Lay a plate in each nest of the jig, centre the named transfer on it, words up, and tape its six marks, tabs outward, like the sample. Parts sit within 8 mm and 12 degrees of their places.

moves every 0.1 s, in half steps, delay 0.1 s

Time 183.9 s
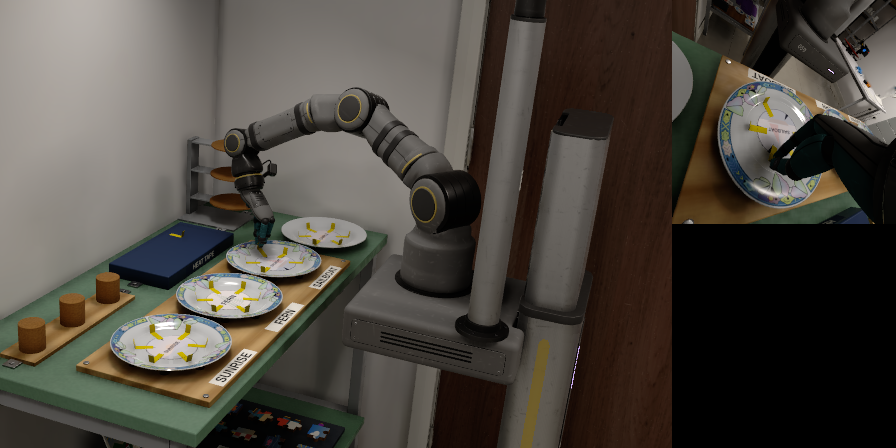C520 R473673696493599512552513415000t513533604i514544605m506537558e520593673

hold
hold
hold
hold
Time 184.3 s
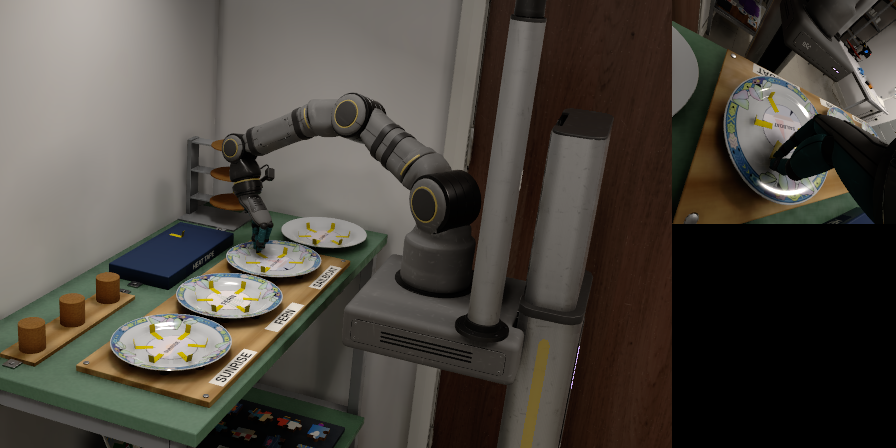C520 R472676696493599511553513416000t513533604i514544605m506537558e519595673

R501498502t500501500i500499500
Rt500501500i500499500
Rt500499500i500501500
R500498500t500498500i500502500
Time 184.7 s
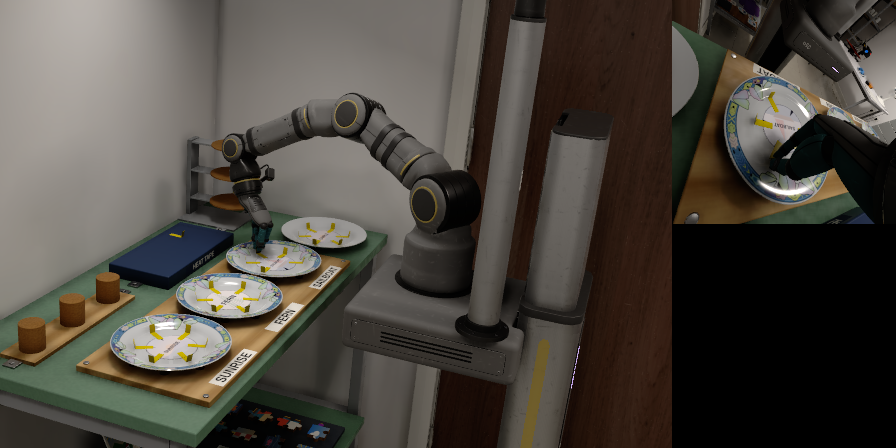C520 R472675697493599512552514416000t512532604i514544605m506537558e519595673

Rt500497500i500503500
R500496500t500497500i499503500
R500488500t500497500i499505500m500500502
R498476501500502500500t500497500i499505500m500499503
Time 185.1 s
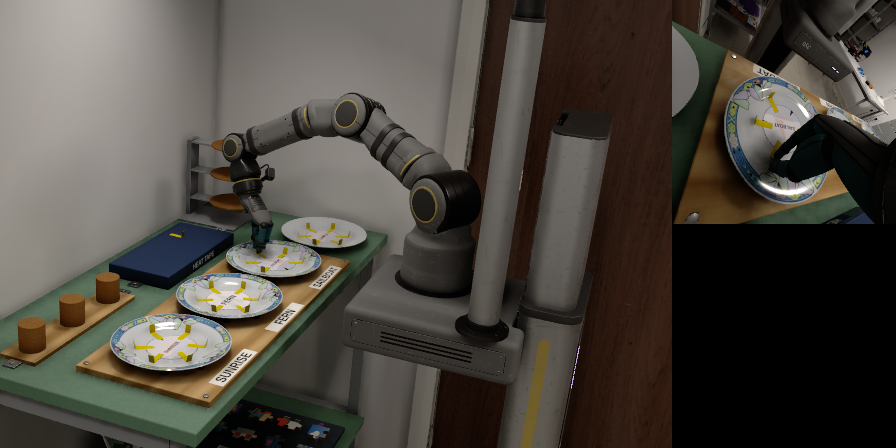C520 R472675697493599512552514416000t512530604i514547605m506537558e519595673

R494456502500508500500
R486440502500520500500m500500502
R465448508500550500500
R443464513500582500500
